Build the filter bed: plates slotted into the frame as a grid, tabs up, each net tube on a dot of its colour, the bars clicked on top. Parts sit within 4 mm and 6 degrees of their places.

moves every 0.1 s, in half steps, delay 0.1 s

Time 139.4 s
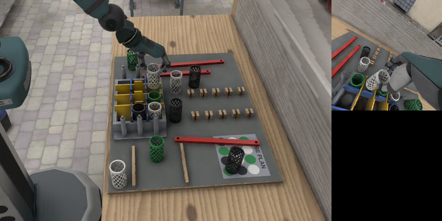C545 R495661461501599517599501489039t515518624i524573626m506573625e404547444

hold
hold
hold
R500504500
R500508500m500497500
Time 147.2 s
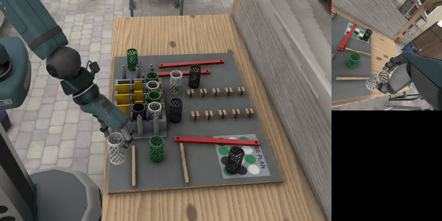C545 R473657384498600499587501451039t515519624i524572625m507573625e394544427

R522486606498466508500
R524498611498464508500
R523502613498464508500
R522502615498464508500
R521502616498464508500
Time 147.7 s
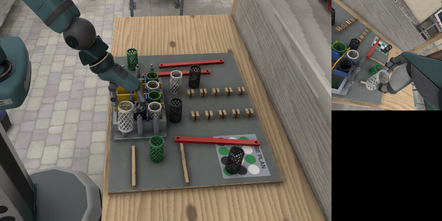C545 R478654411491599495598508480039t515519624i524572625m507573625e390542434

R521502616498462508500
R521504618496462507500t502508499
R519504617497464505500
R516508614497466505500
R515516602497468505500
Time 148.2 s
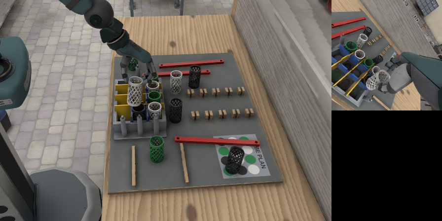C545 R483654439488598488598514514039t516518624i524572625m507573625e393543439

R510528573498478504500
R504534540499490502500
R500524518
R500510509
R500502504
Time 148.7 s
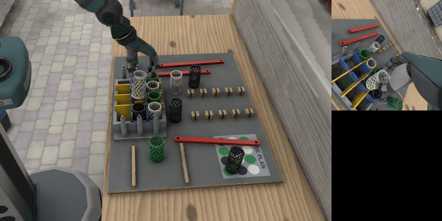C545 R485660452487598485595517527039t516518624i524572625m507573625e400545443

R499500502500500500500
hold
R499500502503504499500
R499500502504506497500
R499504502504506497500
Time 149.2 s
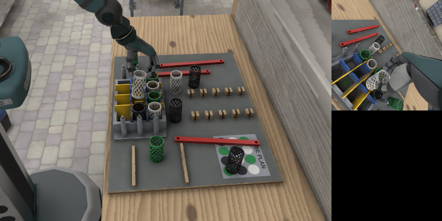C545 R485660452487598486595516525039t516518624i524572625m507573625e400545443

R500508500
R503508504500500500500
R505506507
R503506504502502496500
R499506497505508496500
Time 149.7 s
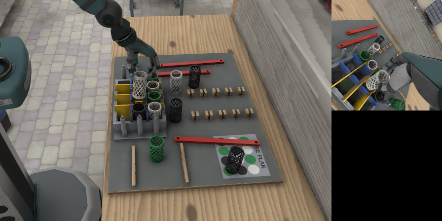C545 R486662453488598487596515524039t516518624i524572625m507573625e401545443

R496504495505508496500
R497504496502504496500
hold
R500500500
hold
R498502499501502498500
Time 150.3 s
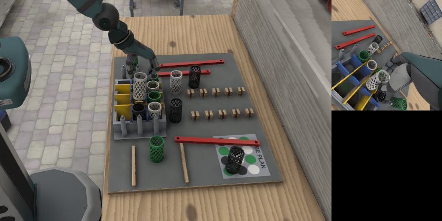C545 R485663453491599490597511520039t516518624i524572625m507573625e401545443

R496510495505508496500
R494516490508512493500
R492520489509514491500
R492522489509516491500
R490522488509516491500t500508499m500497500
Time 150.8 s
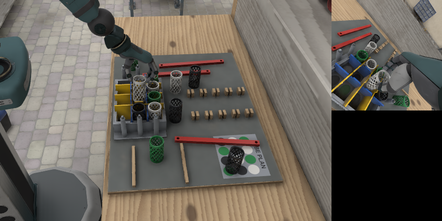C545 R484666451495600495599506513039t516518624i524572625m507573625e401545443

R492530489509514491500
R493542492505510494500
R497548496504506497500
R499546497
R501534498
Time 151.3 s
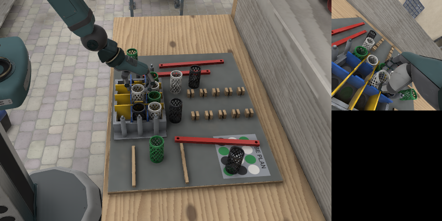C545 R482676450501600502600499502039t516519624i524572625m507573625e407548442

R500516500
hold
hold
Rt500506499
R500498500t500502500i500499500m500499500
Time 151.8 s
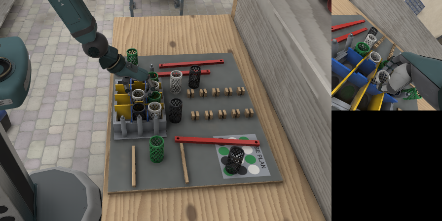C545 R482680450501600502600499502039t516519624i524572625m507573625e412550442

R500494500t500499500i500501500m500501500
R500490500t500497500i500503500m500503500
R505474498t500495500i500505500m500505500
R515456497t500485500i500516500m500516500
R547456492500502500500t500488500i500514500m500514500
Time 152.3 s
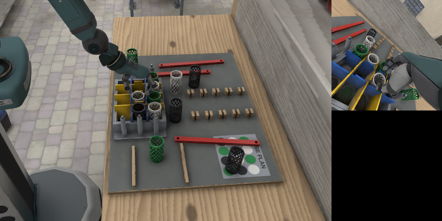C545 R483676449501600502600499502047t515515624i524576625m507577625e409549442

R578466488
R599484486497502501500t500498500
R605496484
R597514482497502501500
R584530485
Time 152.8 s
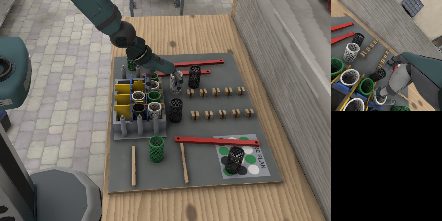C545 R506670446500600501600500500070t515504625i524589625m507590625e415552441

R554540491
R522538496
R504524497
hold
hold
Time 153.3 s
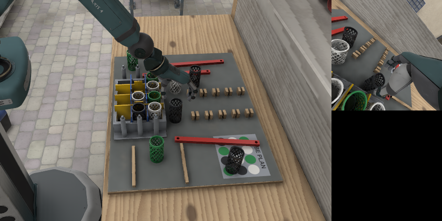C545 R516678444500600500600500500070t515504625i524589625m507590625e427561440

hold
R500514500t500506500i499493500m500494500
R498526499t500512500i499487500m500488500
R500530500i500487500m500488500
R500526500t500511500i500488500m500488500
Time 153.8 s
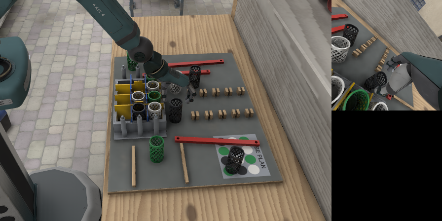C545 R515682444500600500600500500055t515511625i524580625m507582626e429562440

R500516500t500509500i500495500m500495500
Rt500502500i500496500m500495500
Rt500499500i500499500m500499500
R498496499t500502499i500497500m500497499
R500478500t501507499
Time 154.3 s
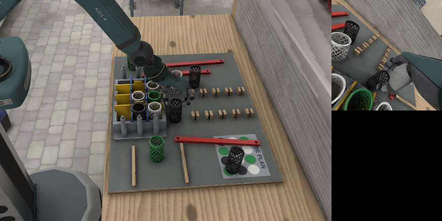C545 R515685444500600500600500500042t515517625i524573625m507574626e431564440

R500454500m500497499
R500428500t501508499i499495499m499495499
R497410501t500508499
R488402505501500503500m500494499
R476406512504502505500m500495499
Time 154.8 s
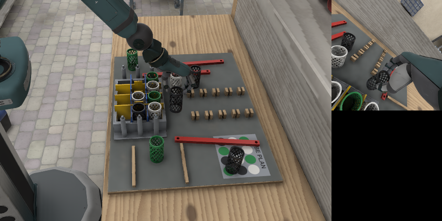C545 R515668444500600500600500500039t516518624i524571625m506573625e423557440

R452430525507504508500
R430456536510506512500
R417480543509506513500
R411496547511506514500
R416508545509506513500
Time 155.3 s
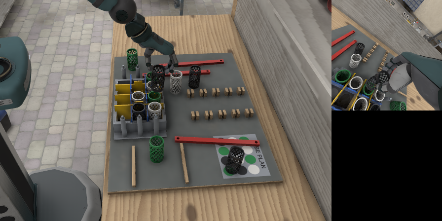C545 R498654453492599507600508496039t515518624i523571625m506573625e405547442

R425516541507506513500
R451528529504504509500
R478532516
R495524506501500503500
hold
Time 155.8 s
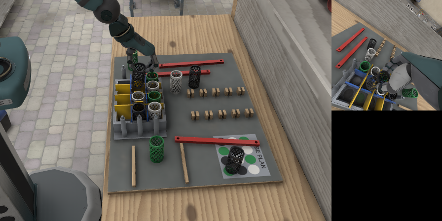C545 R485660460485598513598516493039t515518624i523571625m506573625e399545444

hold
hold
R499500502
R500502504500498500500
R501502507498494499500
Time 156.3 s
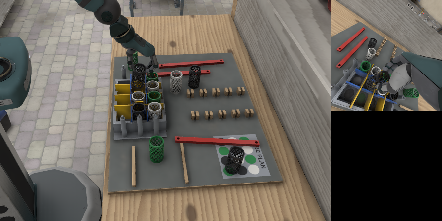C545 R484661460485598513598516493039t515518624i523571625m506573625e399545444

R500506504
R501510503
R504508497
R507504495
R504504497499498497500
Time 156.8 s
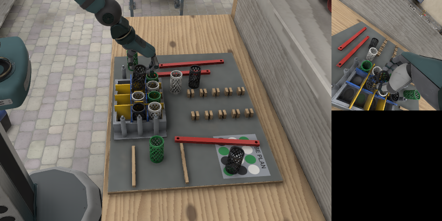C545 R485662461485598511599516495039t515518624i523571625m506573625e401545444

R497506501496492494500
R494506504496492494500
hold
hold
R500500500
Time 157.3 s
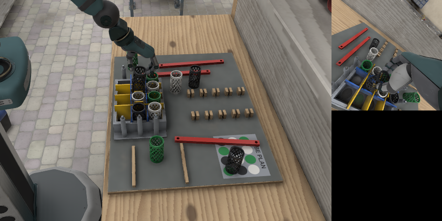C545 R485664461487599509599513499039t515518624i523571625m506573625e401546445

hold
R499502502499498497500t499508498
R495510504496492494500
R492516507495488493500
R489518508494484490500
R489520508494484490500
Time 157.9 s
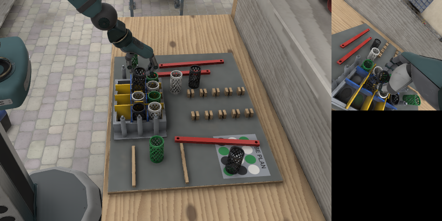C545 R484665462490599506599509504039t514518624i523571625m506573625e401546445

R489522508494484490500
R489528508494486490500
R492540507495488493500
R495548506496492494500
R496546503
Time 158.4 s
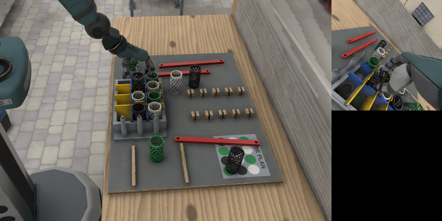C545 R482673463499600500598501517039t514518624i523571625m506573625e405547446

R500534500
R500516500500500500500
R500504500
hold
hold
Rt500505500i500498500m500497500
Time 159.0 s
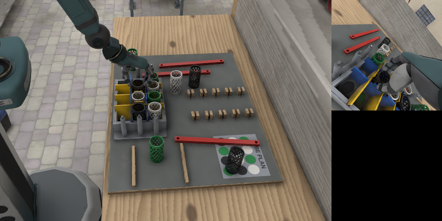C545 R481680464500600499598500519039t514518624i523571625m506573625e411550448

R500498500t500501500i500499500m500499500
R500494500t500498500i500502500m500502500
R500490500t500496500i500504500m500504500
R504476502t500492500i500510500m500510500
R511460505500498500500t501486500i500517500m500515500
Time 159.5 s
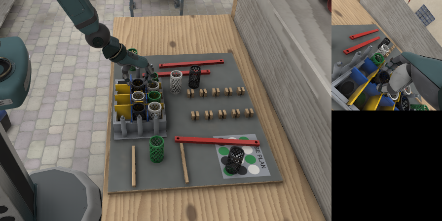C545 R481679464500600499598500519043t514516624i524573625m506575626e411550447

R533456519500496500500t501490500i500514500
R560462533500496500500
R579480543502496501500
R585494548502496501500
R587500549500494500500
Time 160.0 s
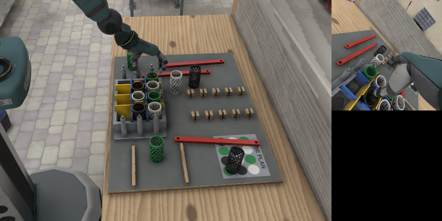C545 R493670470500600499598500522070t515504624i524589625m506589626e410550449

R584502547
R574518544501496498500
R562534536
R538538522
R515534510501500498500
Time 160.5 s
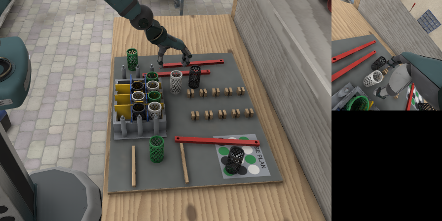C545 R514674481499600499597501526070t515504624i524589625m506589626e425561454

R503520504
hold
hold
hold
R501514498t500508500i500494500m500494500
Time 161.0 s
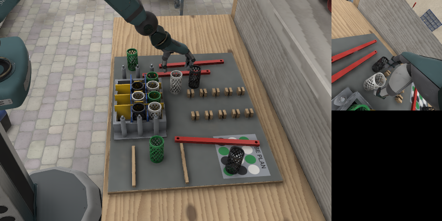C545 R516678483500600500597500526070t515504624i524589625m506589626e428564456

R502528496t500514500i500488500m500488500
R501532498t500514500i500488500m500488500
R501526498t500512500i500488500m500488500
R500514500t500501500i500499500m500499499
Rt500505500i500498500m500497499
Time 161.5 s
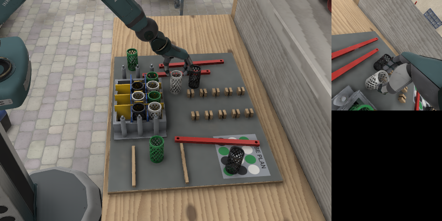C545 R516684482500600500597500526044t515518624i524577625m506577626e431567456

Rt500506499i500498499m500498499
R500496500t500507499m500496499
R500478500t500506499i500496499m500495499
R500456500
R498430499
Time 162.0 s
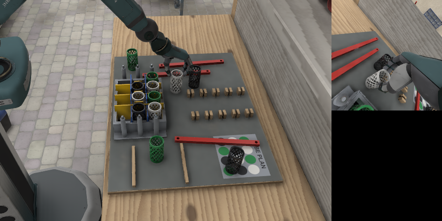C545 R517683483500600500597500526040t515520624i524575625m506575625e431566456

R498412499t501507499
R487404498501500503500
R471408494500502504500
R446428491499502506500
R424450486499500511500
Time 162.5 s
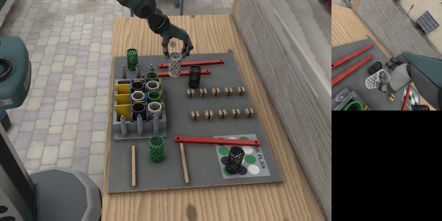C545 R513661482499600500597501525039t515520624i524574625m506575625e418555453

R410476483498500513500
R404494482498502513500
R409510485498502513500
R421522487499500511500
R450532492498500508500
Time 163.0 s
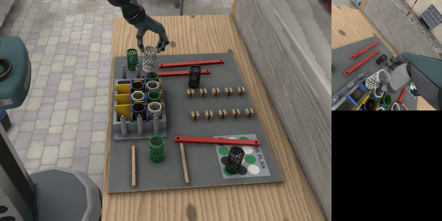C545 R490655478490599499597510524039t516520624i524574625m506575625e401546449

R478532495
R494522499
R500508500
hold
hold
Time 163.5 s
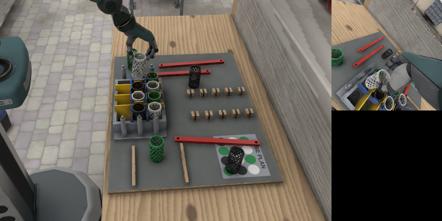C545 R483661477486599499596514524039t516520624i524574625m506575625e400546449

R500500500498498499500
R497502501496492498500
R495504502495490497500
R497508501
R500512500
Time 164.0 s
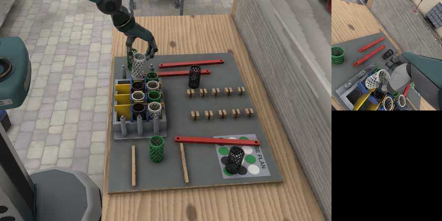C545 R482661477487599496595513528039t516520624i524574625m506575625e400546449

R500512500
R501512498
R499512497
R501510498
R505506498
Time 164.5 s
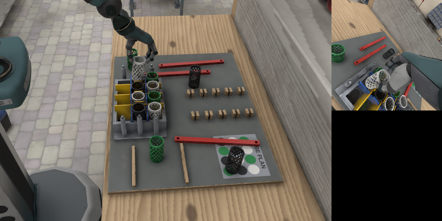C545 R482665476487599495595513529039t516520624i524574625m506575625e403547450

R505504498
R501506498502500496500
R497508496501500494500
R496506498
hold
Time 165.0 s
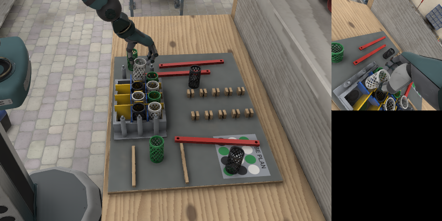C545 R483667476490599496595511529039t516520624i524574625m506575625e404547450

hold
hold
R494506499501498494500
R488512496501496489500
R486520497500496487500
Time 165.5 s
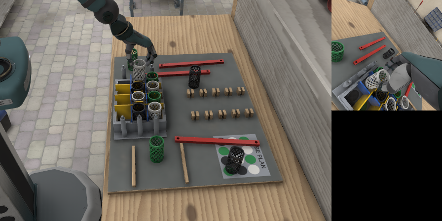C545 R482668476493600496595508530039t516520624i524574625m506575625e403547450

R486528497502496487500
R489538499501496489500t499507499i499497500
R495544502
R498540504
R500532504
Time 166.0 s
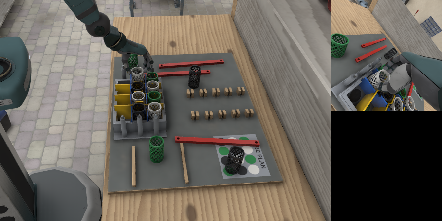C545 R480677476502600497595499533040t515520624i524574625m506575625e408549451

R499518502
hold
hold
hold
R500498500t500503500i500499500m500498500
R500496500t501500500i500499500m500499500
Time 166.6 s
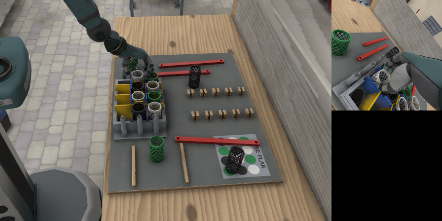C545 R480680476502600497595499533040t515520624i524574625m506575625e411551452

R500494500t500498500i500502500m500502500
R500490500t500496500i500504500m500504500
R503474495t500489500i500512500m500511500
R504458484500504500500t500486500i500513500m500513500
R511456456500512500500
